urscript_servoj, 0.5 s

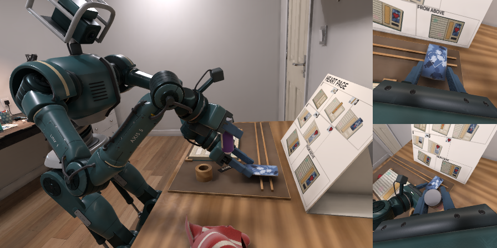R joints 43 23 -4 92 56 -90 153, 603 -223 197, 55 55 -64, 71 -71 0, 29. L joints 76 -14 -102 49 -150 59 85, 639 -128 44, 79 -5 -61, -6 -100 0, 57. Torso joints 353. Base. Camera 641 -740 399, -27 91 -32, 96 25 -11
servoj([0.7577, 0.4068, -0.0641, 1.6087, 0.9860, -1.5788, 2.6736]) # right
rq_move(188) # right
servoj([1.3214, -0.2409, -1.7737, 0.8618, -2.6220, 1.0254, 1.4837]) # left
rq_move(123) # left
set_torso([0.353])
set_base([0.000, 0.000, 0.0000])

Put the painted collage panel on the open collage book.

rq_move(211) # right
servoj([1.4028, 0.0285, -1.7582, 1.4071, -2.6515, 1.2826, 1.6214]) # left
rq_move(141) # left
set_base([0.000, 0.000, 0.0001])
